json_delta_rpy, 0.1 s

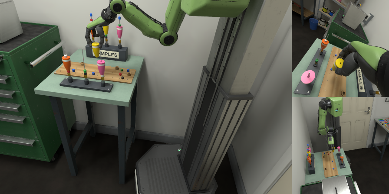R 459 -246 188, 3 5 -100, 90 -44 1, 31, tips 15 24 124, 23 70 125, 6 70 125, -10 42 61. Base. Camera 360 676 548, -14 -80 -59, -99 13 7

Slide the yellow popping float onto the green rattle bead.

{"arm": {"position": {"x": 11.5, "y": 8.3, "z": 17.8}, "rotation": {"roll": -0.1, "pitch": -0.1, "yaw": 1.7}, "grip": 0.17}}
